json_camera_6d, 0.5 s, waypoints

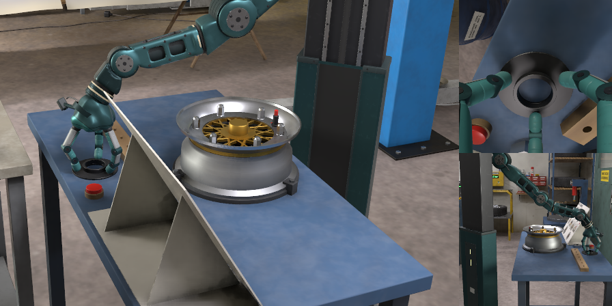R -306 20 1741, -5 90 44, 87 -17 45, 67, tips 0 -42 152, 36 21 152, -36 21 152. Base. Camera 813, 4 -90 -44
{"arm": {"position": [-0.306, 0.020, 1.741], "rotation": [-0.483, -0.405, 0.776, 0.874, -0.172, 0.454], "gripper": 0.067, "thumb": [0.000, -0.042, 0.152], "index": [0.036, 0.021, 0.152], "middle": [-0.036, 0.021, 0.152]}, "base": [0.000, 0.000, 0.000]}

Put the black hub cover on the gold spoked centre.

{"arm": {"position": [-0.307, 0.020, 1.741], "rotation": [-0.483, -0.404, 0.777, 0.874, -0.172, 0.454], "gripper": 0.037, "thumb": [0.000, -0.030, 0.152], "index": [0.024, 0.014, 0.151], "middle": [-0.025, 0.014, 0.151]}, "base": [0.000, 0.000, 0.000]}
